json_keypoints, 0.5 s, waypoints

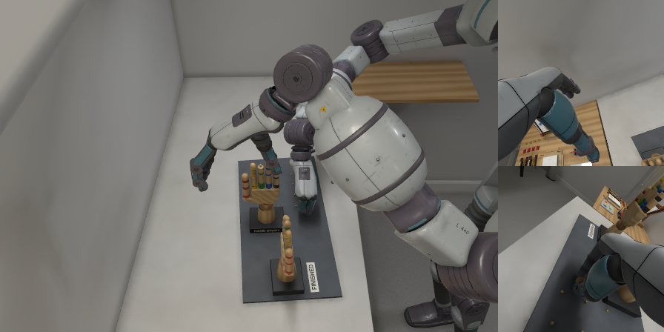R 580 -130 33, 1 1 -100, 18 98 1, 1, tips 21 42 153, 25 74 155, 9 54 89. L 805 205 566, 0 0 -100, -100 0 0, 119, tips 22 14 152, 30 -130 154, 6 -130 154. Base. Camera 841 861 1215, -6 -72 -69, -99 14 -5
{"right": {"points": [578.7, -130.8, 153.1, 578.3, -140.5, 33.1, 582.1, -119.8, 33.2], "thumb": [21.3, 42.5, 153.2], "index": [24.6, 73.8, 154.9], "middle": [8.7, 54.1, 88.7]}, "left": {"points": [804.5, 204.5, 686.3, 735.3, 205.1, 566.1, 874.3, 204.8, 566.4], "thumb": [21.6, 13.6, 151.9], "index": [29.9, -129.6, 153.6], "middle": [5.8, -130.1, 154.5]}, "base": [0.0, 0.0, 0.000]}

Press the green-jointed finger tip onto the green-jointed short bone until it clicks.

{"right": {"points": [585.6, -129.8, 262.2, 585.8, -138.9, 142.1, 589.3, -119.2, 142.3], "thumb": [23.1, 54.0, 149.5], "index": [25.9, 61.3, 150.9], "middle": [8.8, 54.2, 80.8]}, "left": {"points": [804.1, 204.5, 686.6, 735.0, 205.1, 566.5, 874.0, 204.8, 566.8]}, "base": [0.1, 0.1, 0.000]}
